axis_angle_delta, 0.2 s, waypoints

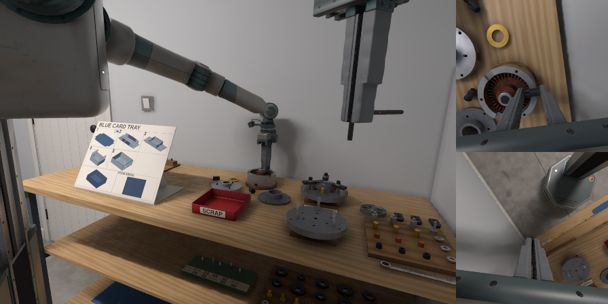R 426 -359 371, 0 0 -100, -6 100 0, 4. L 743 413 64, -1 0 -100, 75 66 -1, 35. Base. Camera 167 -599 390, 35 91 -21, 93 -36 1

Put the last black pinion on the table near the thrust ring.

right position: 0.0 0.0 0.0; rotation: -0.99 -0.07 -0.14 0.1; gripper: 0.0
left position: 0.0 0.0 0.0; rotation: 0.02 -1.00 -0.03 0.4; gripper: 0.0
base: 0.0 0.0 0.0
